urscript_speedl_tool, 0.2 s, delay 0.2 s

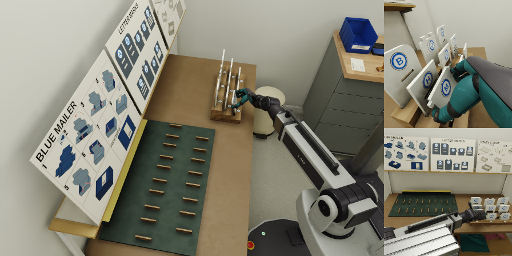R 249 1037 1127, -73 66 19, 20 -7 98, 81, tips 15 1 122, 21 98 121, 4 95 123, -12 95 119, -28 94 102. Base. Camera 1139, 2 75 67, 100 -3 0

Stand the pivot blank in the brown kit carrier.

speedl(in_tool([-0.020, -0.008, 0.022, -0.04, 0.14, -0.01]), a=5)
rq_move(74)
set_thumb([0.000, 0.000, 0.000])
set_index([0.000, 0.000, 0.000])
set_middle([0.000, 0.000, 0.000])
set_ring([0.000, 0.000, 0.000])
set_little([0.000, 0.000, 0.000])
set_base([0.000, 0.000, 0.00])
